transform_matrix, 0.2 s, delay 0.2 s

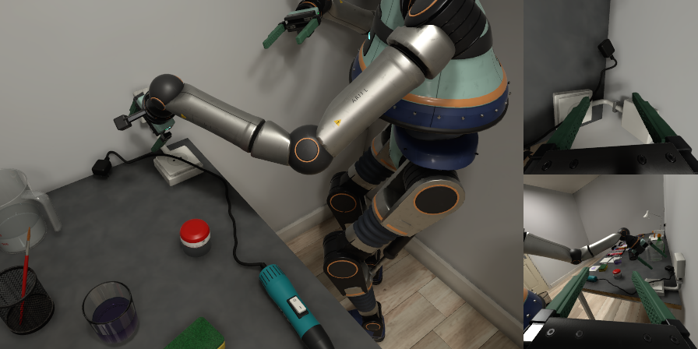R 337 -9 283, 29 96 -7, 90 -29 -34, 80. L 630 204 133, 51 -40 -76, 65 -40 65, 80. Camera 220 931 721, 13 -72 -68, -98 -18 0
right matrix: 0.342 0.895 0.286 0.337 -0.033 -0.293 0.956 -0.009 0.939 -0.336 -0.070 0.283; gripper: 0.080
left matrix: 0.561 0.648 0.514 0.630 0.826 -0.399 -0.399 0.204 -0.053 0.648 -0.759 0.133; gripper: 0.080

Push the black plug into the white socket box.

right matrix: 0.342 0.895 0.286 0.338 -0.033 -0.293 0.956 -0.009 0.939 -0.337 -0.070 0.283
left matrix: 0.760 0.317 0.567 0.660 0.519 -0.821 -0.237 0.217 0.390 0.475 -0.789 0.143
